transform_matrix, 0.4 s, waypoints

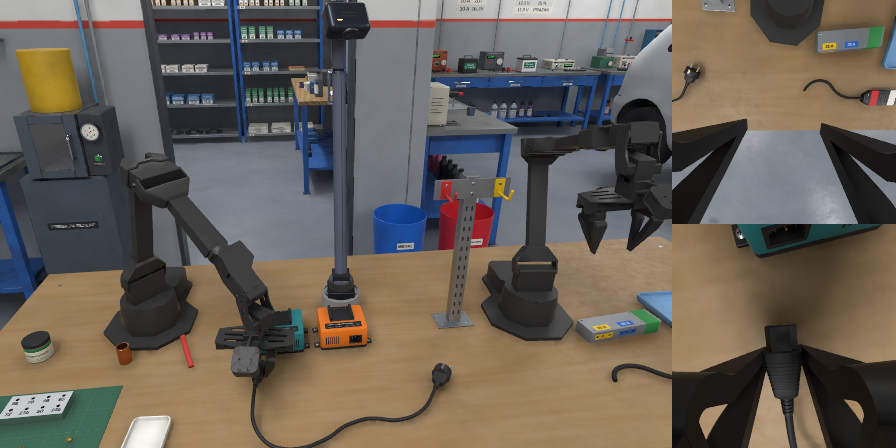R 276 -182 29, -7 -2 -100, 5 100 -2, 27. L 301 472 321, 0 5 -100, -5 100 5, 66. Camera 1010 -51 695, -91 3 -41, 4 100 0
right matrix: -0.996 0.053 -0.073 0.276 0.054 0.998 -0.017 -0.182 0.072 -0.020 -0.997 0.029; gripper: 0.027
left matrix: -0.999 -0.054 0.002 0.301 -0.054 0.997 0.048 0.472 -0.005 0.047 -0.999 0.321; gripper: 0.066

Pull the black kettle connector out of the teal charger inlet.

right matrix: -0.995 0.047 -0.088 0.276 0.049 0.998 -0.028 -0.181 0.087 -0.032 -0.996 0.023; gripper: 0.022
